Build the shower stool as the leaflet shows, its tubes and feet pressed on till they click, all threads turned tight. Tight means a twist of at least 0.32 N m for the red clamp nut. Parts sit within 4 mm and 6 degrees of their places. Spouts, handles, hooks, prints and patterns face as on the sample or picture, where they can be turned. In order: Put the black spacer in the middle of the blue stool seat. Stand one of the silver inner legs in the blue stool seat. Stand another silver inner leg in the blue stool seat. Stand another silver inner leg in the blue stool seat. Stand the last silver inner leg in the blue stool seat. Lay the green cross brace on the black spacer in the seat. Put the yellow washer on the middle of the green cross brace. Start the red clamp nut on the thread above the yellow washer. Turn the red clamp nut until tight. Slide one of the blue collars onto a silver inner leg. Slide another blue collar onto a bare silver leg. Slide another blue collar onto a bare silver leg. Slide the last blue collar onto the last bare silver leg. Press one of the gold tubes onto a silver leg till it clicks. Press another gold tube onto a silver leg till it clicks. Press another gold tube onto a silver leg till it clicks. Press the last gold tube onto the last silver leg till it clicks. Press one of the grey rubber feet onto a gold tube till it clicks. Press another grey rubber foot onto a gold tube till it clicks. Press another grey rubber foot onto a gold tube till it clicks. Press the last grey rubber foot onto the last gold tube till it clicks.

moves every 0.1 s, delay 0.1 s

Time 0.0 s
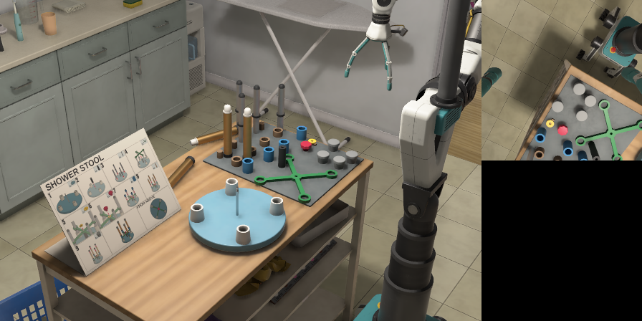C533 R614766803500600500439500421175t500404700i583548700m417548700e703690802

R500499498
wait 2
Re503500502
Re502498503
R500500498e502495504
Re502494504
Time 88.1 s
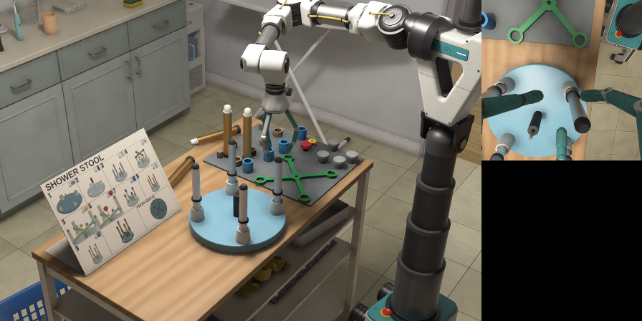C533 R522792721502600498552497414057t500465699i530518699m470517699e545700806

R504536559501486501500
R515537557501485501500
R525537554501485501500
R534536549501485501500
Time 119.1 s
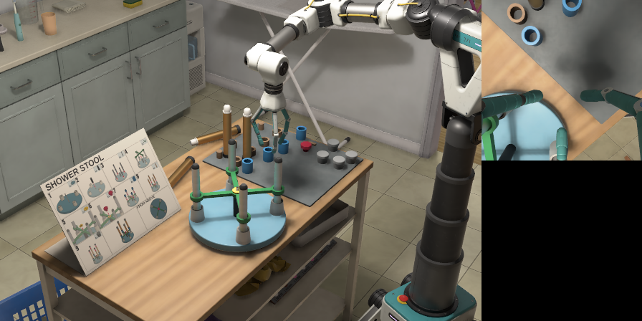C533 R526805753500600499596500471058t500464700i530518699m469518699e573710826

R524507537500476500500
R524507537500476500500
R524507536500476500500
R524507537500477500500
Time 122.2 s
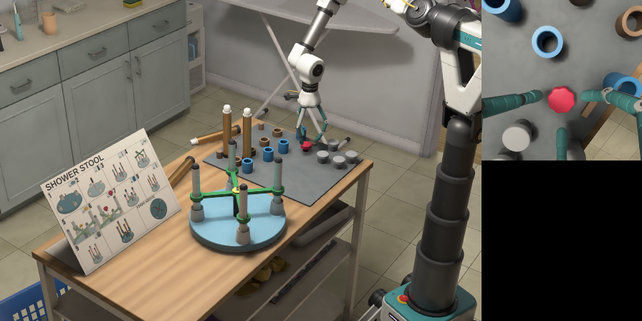C533 R559833809500600500559500581058t500464700i530518699m469518699e596687845

hold
R501506499
R500513500
R500518500
R500517499
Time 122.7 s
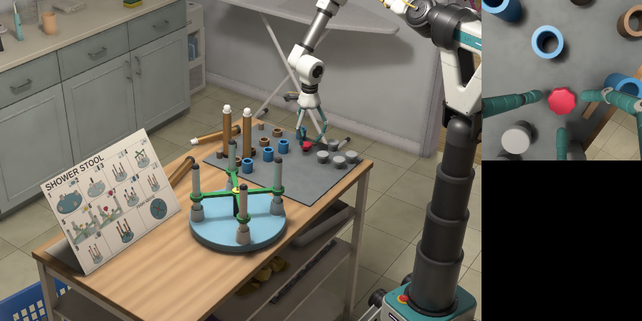C533 R559837809501600499559500581058t500464700i530518699m469518699e594689844

R501511499
hold
R502500499501500501500
R502499499
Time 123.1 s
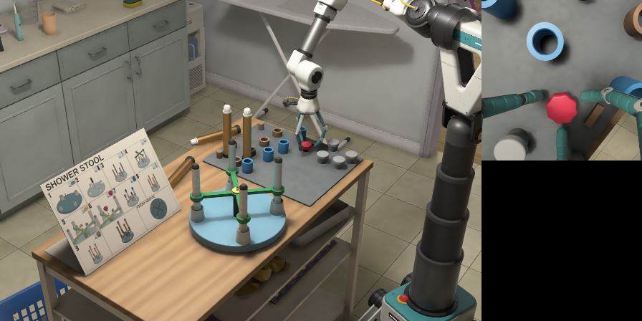C533 R559840809500600500559500581058t500464700i530518699m469518699e593691843

hold
hold
hold
Rt500506500i496497500m504497500
Rt500511500i491495500m509495500
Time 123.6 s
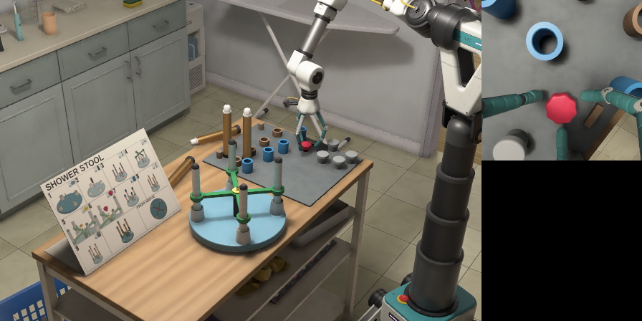C533 R559840809500600500559500581058t500465700i530518699m470518699e593691843

Rt500512500i490494500m510494500
Rt500505499i494497499m506497499
Rt500518494i478487492m522487492
Rt500530488i463479483m537479483
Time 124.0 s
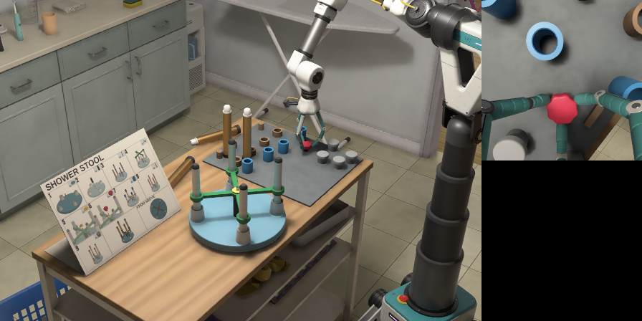C533 R559840809500600500559500581035t500477699i521512698m479512699e593691843

Rt500537485i455474477m545474477
Rt500537485i454473475m547472474
Rt500536485i452471474m549470473
hold
Ri453472474m548471473
